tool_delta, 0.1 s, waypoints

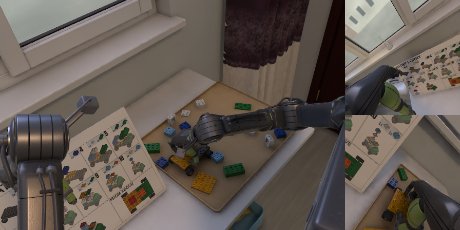R -36 795 650, 1 100 0, -71 1 71, 31, tips 16 16 108, 16 78 108, 6 45 63, -10 43 56, -22 42 51. L -278 469 339, 0 100 0, 84 0 -54, 96, tips 15 12 123, 21 -106 124, 4 -106 125, -13 -107 122, -28 -104 102. Base. Camera 835, -6 67 74, 100 9 0

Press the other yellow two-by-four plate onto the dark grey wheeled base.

R475505499500500500485t501510498i502490497m500499501r500500500l500500501 L500500500500500500500 B500499500
